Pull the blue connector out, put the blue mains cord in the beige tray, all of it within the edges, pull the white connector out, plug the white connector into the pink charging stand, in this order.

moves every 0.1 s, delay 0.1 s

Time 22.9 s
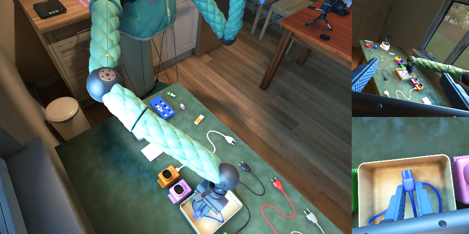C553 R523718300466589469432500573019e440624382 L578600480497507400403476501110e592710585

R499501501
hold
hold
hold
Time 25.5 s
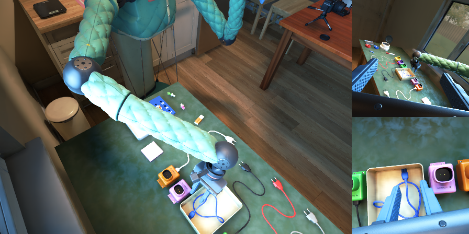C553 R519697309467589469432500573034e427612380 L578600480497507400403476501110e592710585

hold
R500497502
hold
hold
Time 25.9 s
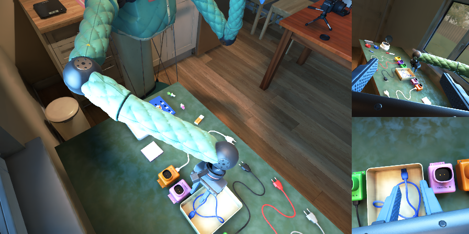C553 R519697309467589470432500573034e427612380 L578600480497507400403476501110e592710585

hold
R500498502
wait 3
R496499510499501501500
R493501520499502501500
R489503531499502501500
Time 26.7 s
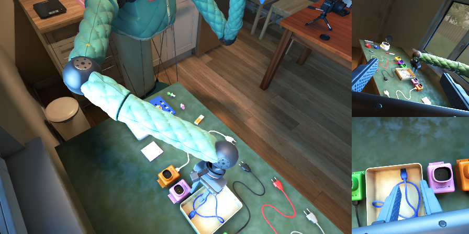C553 R518697311466589469433500574034e426612380 L578600480497507400403476501110e592710585

R486505539499503501500
R484507546499504502500
R482508550499504502503e486503501
R482509551499504502500e488503501 Le498501500
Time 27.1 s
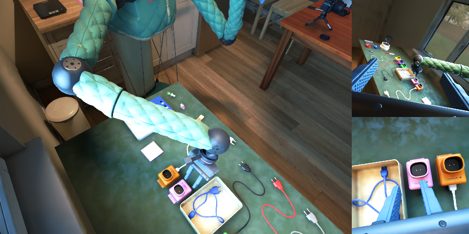C553 R513699326464588469436500577034e418613381 L578600480497507400403476501110e592710585

R482511549499505502500e490506501
R486523537e497513501 L500500502
R489532524500502501497e505515500 Le499501499
R492538511e510516500
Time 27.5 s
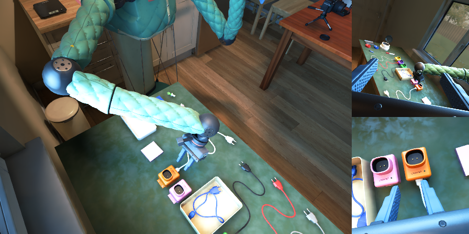C553 R507706344461587469440501580037e411614381 L578600480497507400403476501110e592710585

R494536502
R495526498
R495519499
R497508500
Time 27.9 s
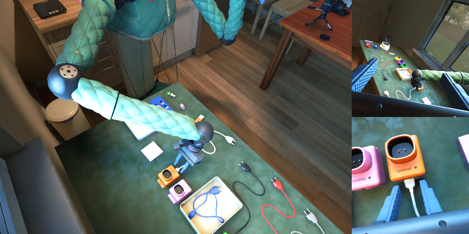C553 R504719346460586470440500580034e412620381 L578600480497507400403476501110e592710585

hold
hold
hold
hold
hold
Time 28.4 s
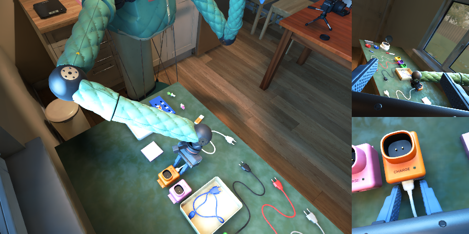C553 R503723346460587470440500580034e412621382 L578600480497507400403476501110e592710585

R500499500
hold
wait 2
R499498501500501500496
R499498501500501500475
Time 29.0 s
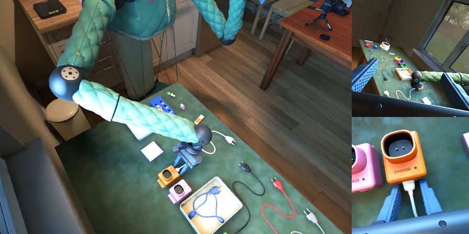C553 R503724346460587470440500580034e412621381 L578600480497507400403476501110e592710585

R499498501
R499498501
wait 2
R502498503
R505498505
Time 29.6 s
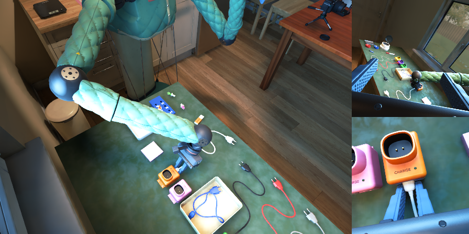C553 R503724345460587471441500581019e412621381 L578600480497507400403476501110e592710585

R509498508
R513498512
R517498515
R520497517
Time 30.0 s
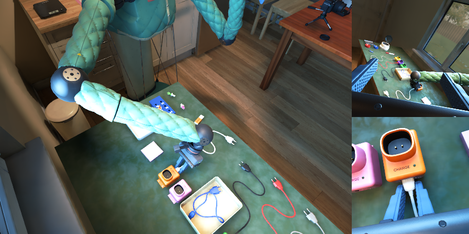C553 R505724347459586470441500581019e414621381 L577600480497507400403476502110e592710585

R513497511
R502498503
hold
hold
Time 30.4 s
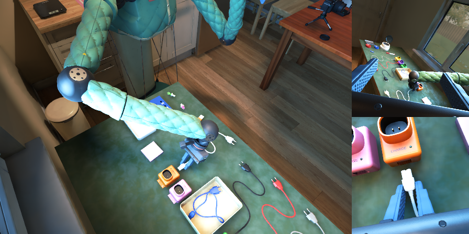C553 R510724350459587471441500581019e418622381 L578600480497507400403476501110e592710585

hold
hold
hold
hold
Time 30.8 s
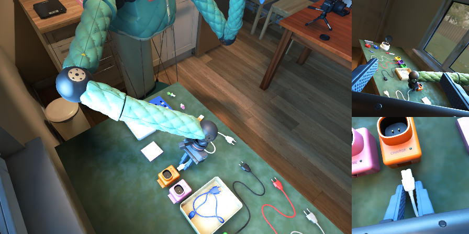C553 R509724350460587471441500581019e417622381 L578600480497507400403476501110e592710585

hold
hold
R505493497
R510489492
R517488484e525497499
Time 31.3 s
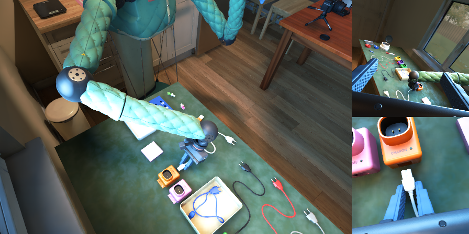C553 R510723350460587471441500581019e418622381 L578600480497507400403476501110e592710585

R521491477
R521497472
R517504473
R509507478
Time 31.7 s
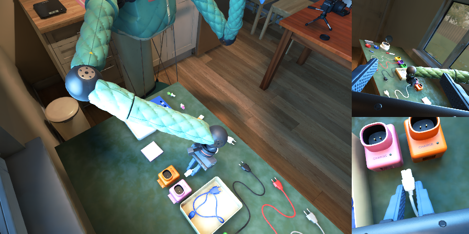C553 R518720340459587471441499581019e426621381 L578600480497507400403476501110e592710585

R502505486
R498502494
hold
hold
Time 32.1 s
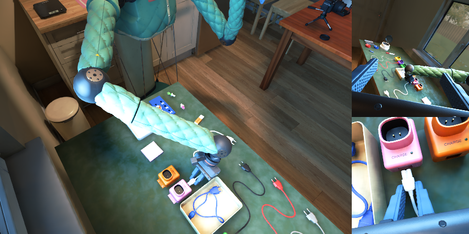C553 R520723333459587471441500581019e430623381 L578600480497507400403476501110e592710585

hold
hold
hold
hold
R499499501
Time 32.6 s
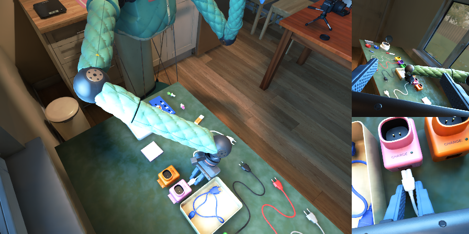C553 R520723333460587471441500581019e430623381 L578600480497507400403476501110e592710585

hold
hold
hold
R498497499
R495497497499499500500
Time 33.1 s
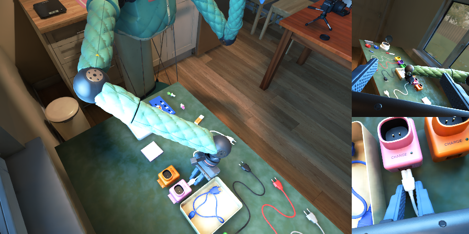C553 R520724333460587471441500581019e430623381 L578600480497507400403476501110e592710585

R493497496
R494498497
R496498498
hold
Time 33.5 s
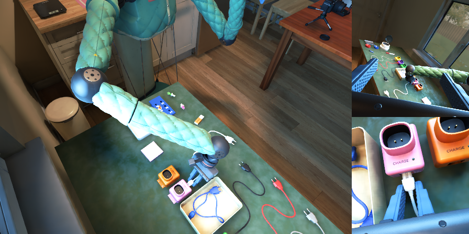C553 R518724332460586470440500580019e428623381 L578600480497507400403476501110e592710585

hold
hold
R497498499
R495498497
R493498496
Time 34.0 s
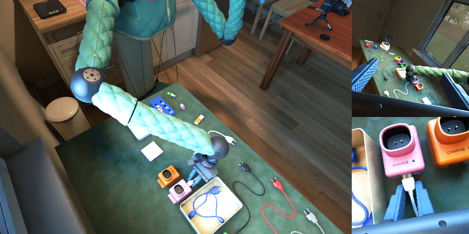C553 R517724331460586470440500580019e428623381 L578600480497507400403476501110e592710585

R492498495
R492498494
R491498494
R491497494
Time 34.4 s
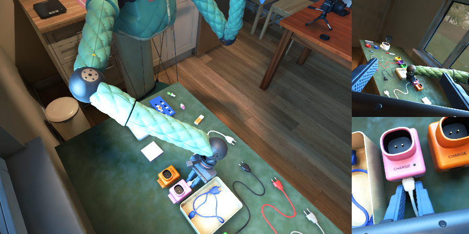C553 R516724330461587470440500580019e427623381 L578600480497507400403476501110e592710585

hold
R492497495
hold
R495497497
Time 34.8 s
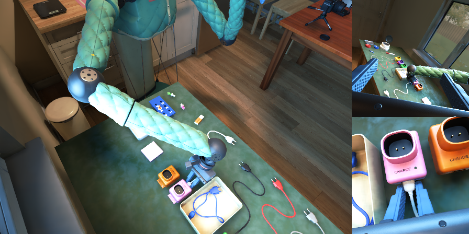C553 R515724329461587471440500580019e425623381 L578600480497507400403476501110e592710584

hold
R497497499
R498497500
R500497502
R502497503
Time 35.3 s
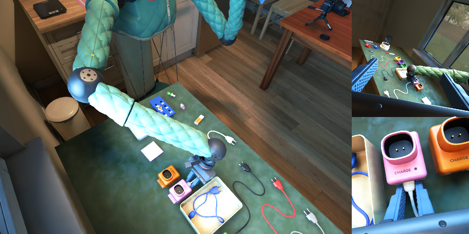C553 R515724329461587470440500580019e426623381 L578600480497507400403476501110e592710584

hold
L500499502
R502497503 L501499503
hold
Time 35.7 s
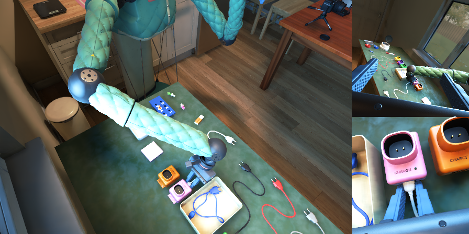C553 R515724329460586470440501580019e426623381 L577600480497507400403476501110e592710585

hold
R501497503
R499497501501500500517 L499498501
hold
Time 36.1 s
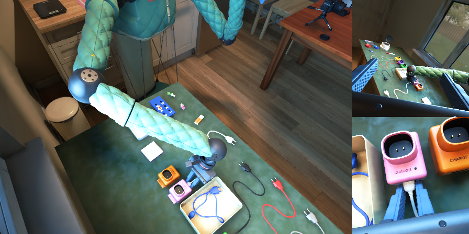C553 R515724329460586469440500580019e426623381 L578600480497507400403476501110e592710585

hold
L500499502
R500497502
R502491503
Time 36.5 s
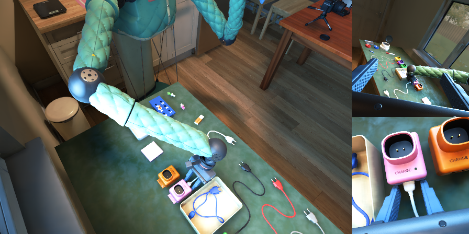C553 R515723329460586470440500580036e426623381 L578600481497507400403476501110e592710585

R504482504499500500504e508494500
R506471505e508488499
R508463507500500500510
R510457509 L500499502
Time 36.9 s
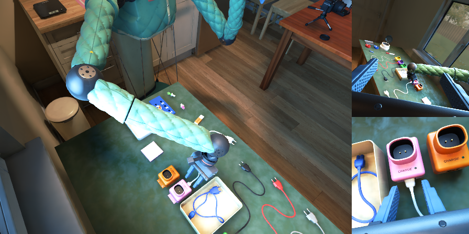C553 R517715331460586469440501580049e426619381 L578600480497507400403476501110e592710585

R511454509500500500507
R510456509
R509460508500500500503
R506470507
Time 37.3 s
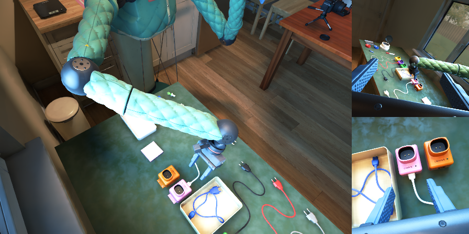C553 R521698334460586470440501580060e425613380 L578600480497507400403476501110e592710585

R505478505
R502489503
hold
hold
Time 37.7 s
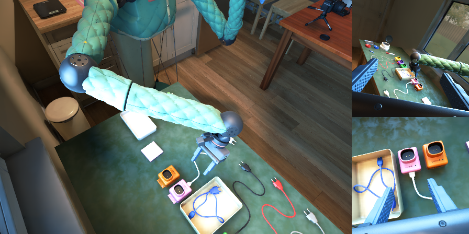C553 R523691335460587470440500580060e425610380 L578600480497507400403476501110e592710585

hold
hold
hold
hold
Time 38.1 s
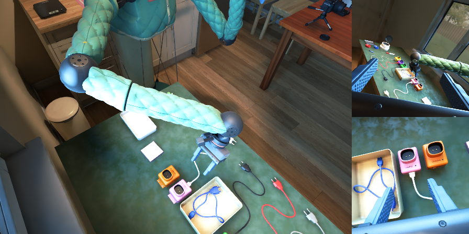C553 R523691335460587470440500580060e425610380 L578600480497507400403476501110e592710585

hold
hold
hold
hold
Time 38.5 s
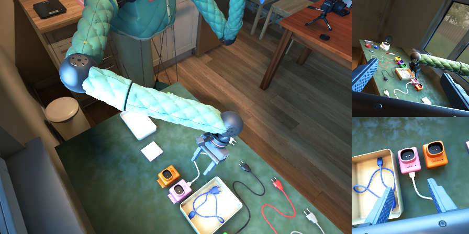C553 R523691335460587470440500580060e425610380 L578600480497507400403476501110e592710585

done
